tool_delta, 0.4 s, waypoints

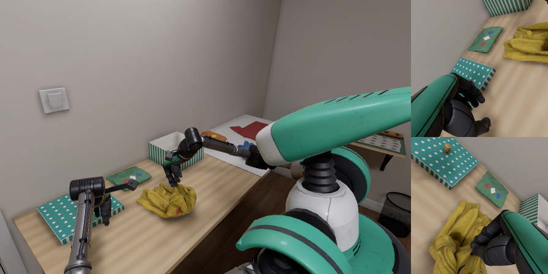R -98 516 702, 11 99 -9, -81 14 57, 0, tips 13 43 124, 22 49 125, 4 51 126, -13 47 121, -28 49 109. L -291 531 532, 0 100 1, 37 1 -93, 26, tips 15 -26 124, 21 -67 125, 4 -68 125, -13 -67 122, -28 -70 109. Base. Camera 648, 2 41 91, 100 -5 0

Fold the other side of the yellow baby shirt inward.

R500529497504501500500t509542473i496476487m501485492r500501500l500501500 L500500500t500500500i500499500m500500500r500500500l500500500 B500500500
